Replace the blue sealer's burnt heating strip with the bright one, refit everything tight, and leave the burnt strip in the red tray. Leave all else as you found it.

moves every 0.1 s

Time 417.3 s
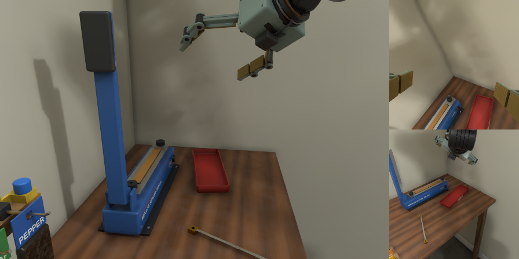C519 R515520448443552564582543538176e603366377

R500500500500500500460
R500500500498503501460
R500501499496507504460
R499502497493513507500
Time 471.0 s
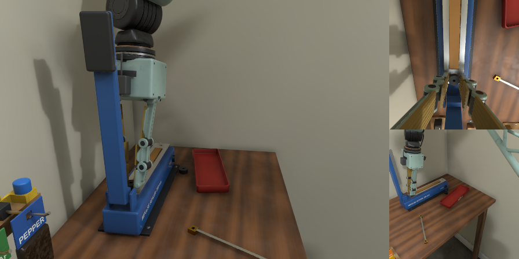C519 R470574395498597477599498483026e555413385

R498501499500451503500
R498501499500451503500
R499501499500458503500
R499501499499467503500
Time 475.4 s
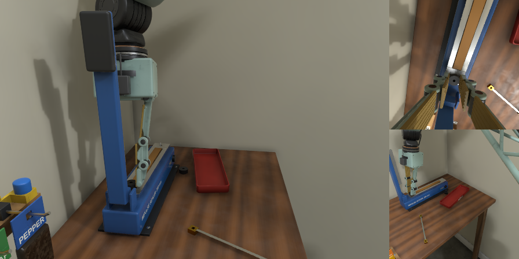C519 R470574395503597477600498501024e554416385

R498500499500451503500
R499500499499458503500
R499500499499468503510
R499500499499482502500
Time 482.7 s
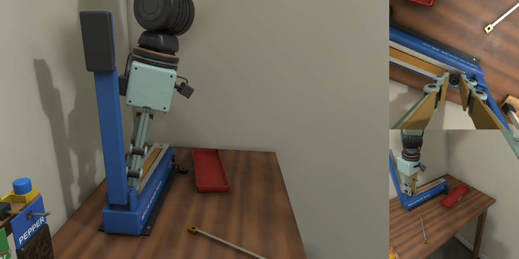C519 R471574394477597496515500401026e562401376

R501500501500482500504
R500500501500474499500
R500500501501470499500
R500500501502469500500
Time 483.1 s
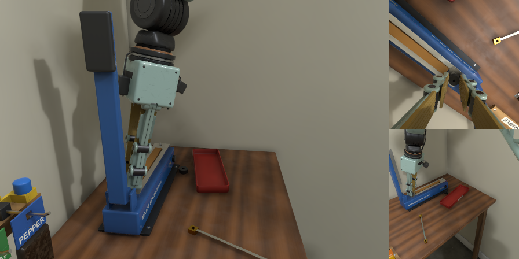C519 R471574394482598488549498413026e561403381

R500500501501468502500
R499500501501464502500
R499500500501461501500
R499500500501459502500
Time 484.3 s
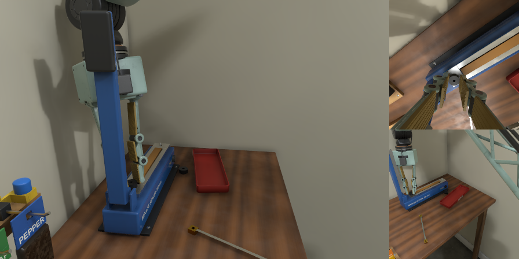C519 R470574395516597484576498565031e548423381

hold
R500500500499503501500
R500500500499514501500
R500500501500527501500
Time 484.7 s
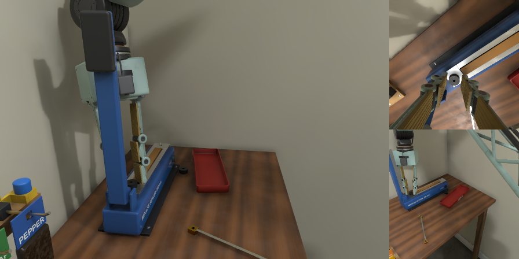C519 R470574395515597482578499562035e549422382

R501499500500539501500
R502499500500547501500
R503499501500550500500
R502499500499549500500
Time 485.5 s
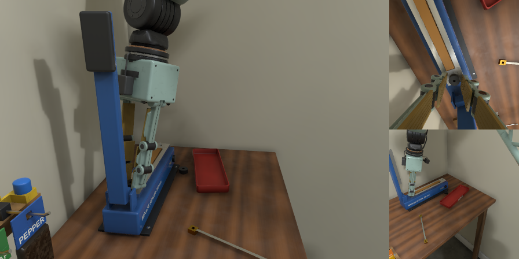C519 R471574395485597483574500433035e560406383

R501500498501533499500
R500500499501532500500
R501499499500530500500
R501499499500528500500
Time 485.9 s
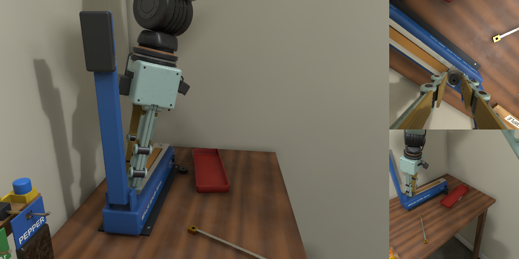C519 R472574394478597492534500406035e562401379

R500501499500521499485
R499500499501510499500
hold
hold
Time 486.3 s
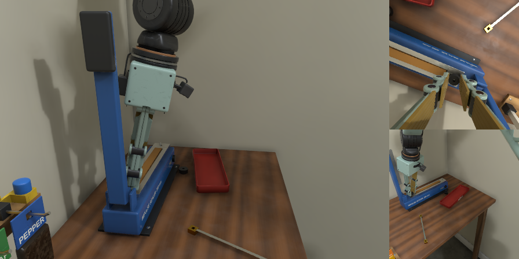C519 R471574394478597497514500401026e562401376

hold
hold
R501500500500493500493
R501500501500482500504
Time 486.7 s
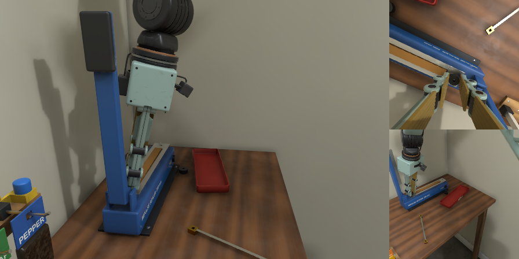C519 R471574394478597495523500403025e562401377

R500500501500474500500
R500500501501470500500
R500500501502469500500
R500500501501468501500
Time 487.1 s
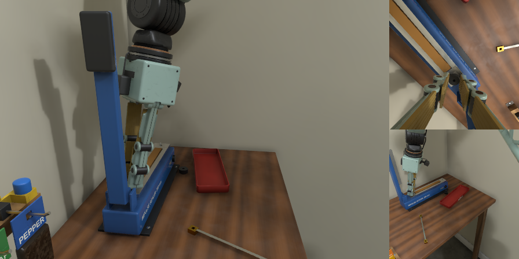C519 R471574394484598485564499423025e561404381

R500500501501465501500
R499500501501461501500
R499500500501458502500
R499500500500455503500
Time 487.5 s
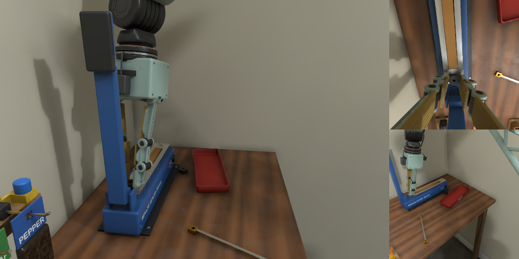C519 R471574395496597478597498474025e557411385

R498500500500453503500
R498500500500451503500
R498500499500452503500
R498500499499458503500
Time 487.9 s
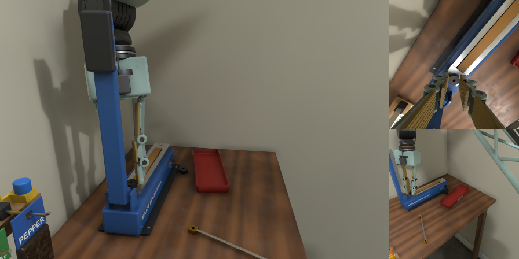C519 R470574395513597481589497545025e550420383

R499500499499467503500
R499500500499481503500
hold
hold
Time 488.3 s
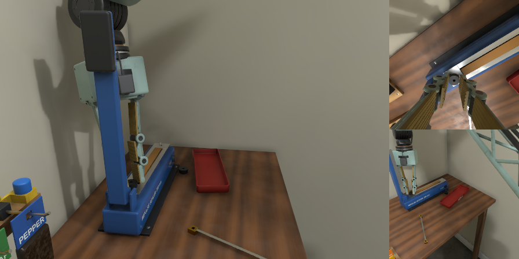C519 R470574395515597483576499565025e548422381

R500501500499500500510
hold
hold
hold
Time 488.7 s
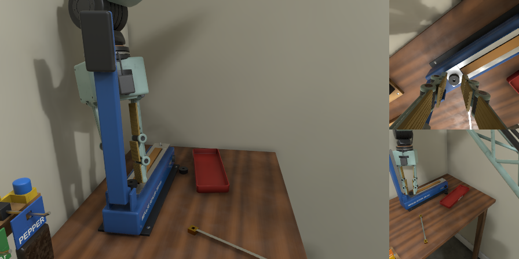C519 R470574395515597483576500565036e548422382

R499500500500503501500
R500499501500514501500
R501499501500527500500
R502500500500539500500
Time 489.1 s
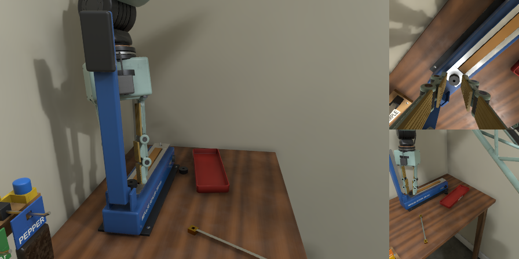C519 R470574395509597480591500541036e550420383

R502500500500547500500
R503499501500550501500
R502499501500549501500
R502499499499546500500
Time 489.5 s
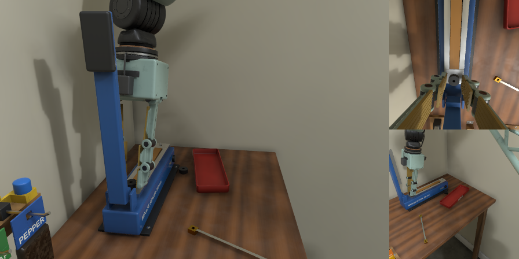C519 R471574395495598479597500476036e557411385

R501499499500542500500
R502499499500540500500
R501499498500537500500
R501500499500533500500
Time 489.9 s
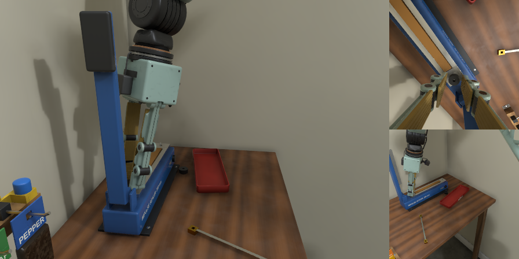C519 R471574394482597486560500420036e561404382

R501500499501531500500
R501499499501530500500
R500500498500528499500
R500501499500521499484
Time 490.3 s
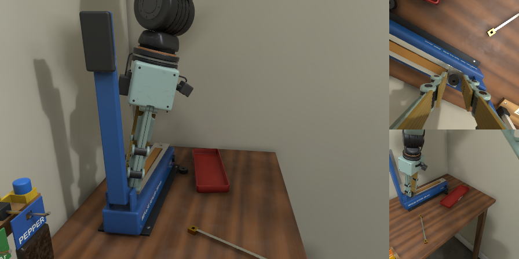C519 R472574394478597495520499402036e562401377

R500500500501510500500
R500500500
R500500500
hold
hold
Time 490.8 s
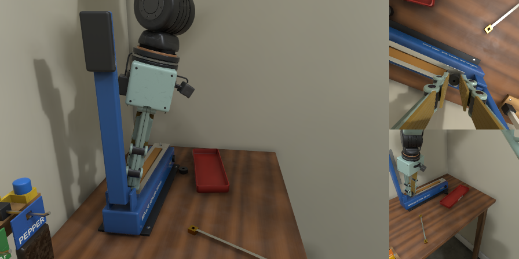C519 R472574394477597497515500401026e562400376

R500500500500494500493
R500500500500482500504
R500500501500474500500
R499500501501471499500
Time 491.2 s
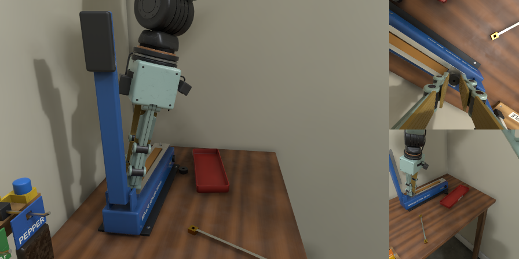C519 R472574394479597490538499407026e562402380

R499500501502469500500
R499500501501468501500
R499500500500465503500
R499500500501461502500
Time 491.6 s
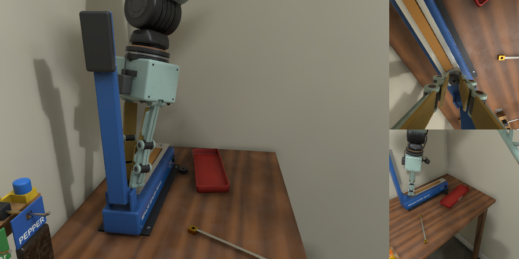C519 R471574395486597482573498432026e560407384

R498500500502458501500
R498500500501455502500
R498500499500453503500
R498500498500451504500
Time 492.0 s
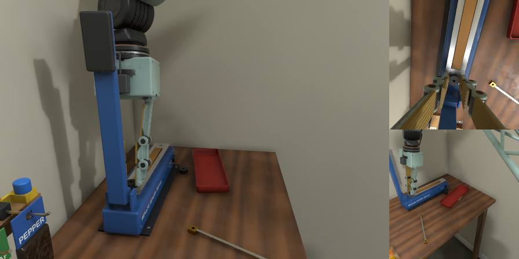C519 R470574395503597477600497501026e554416385

R498500498500451504500
R499501498500458503500
R499501499499467502510
R500501499499481502509
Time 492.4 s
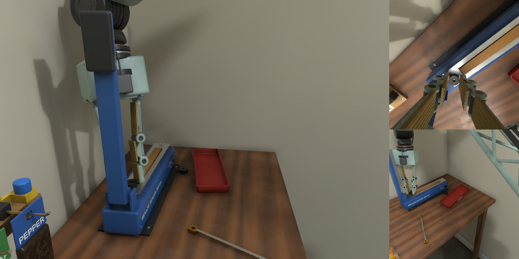C519 R470574395514597482582498557026e548422382

hold
hold
R499500501500503501500
R500500501500514500500
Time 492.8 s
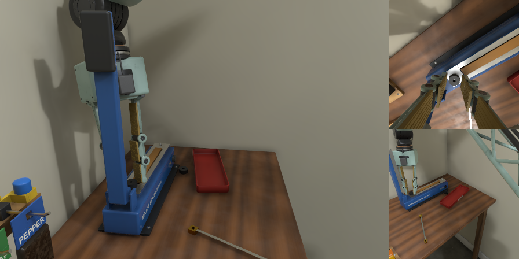C519 R470574395514597483577500564035e549422382

R501499501500527500500
R502499501500539501500
R502499500500547501500
R502500500499549500500
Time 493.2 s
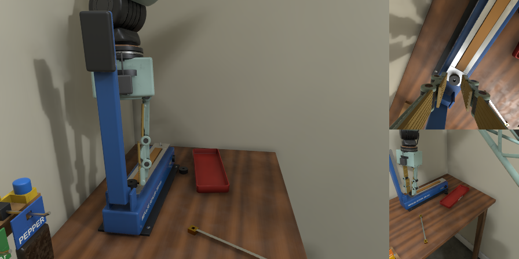C519 R470574395505598479597500523035e553416384

R502500500499549500500
R502499500500546500500
R502498499500543501500
R501500499500540500500
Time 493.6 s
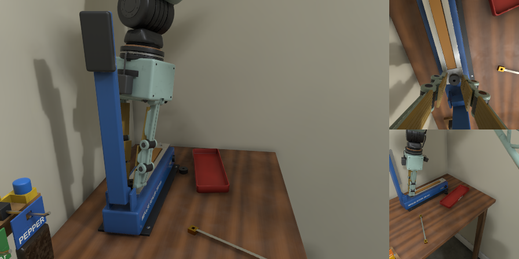C519 R471574395488597481584500446035e559407384

R501500499500536500500
R501500498501533500500
R501499498501532500500
R500499499500530499500
